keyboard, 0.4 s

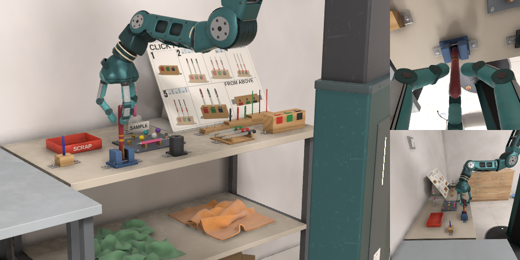R -191 377 1627, 0 100 -1, 100 0 -8, 21, tips 0 -18 152, 16 9 152, -16 9 152. Base. Camera 504, 0 24 97, 100 0 0

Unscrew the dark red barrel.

> a1 r1 e9 x1
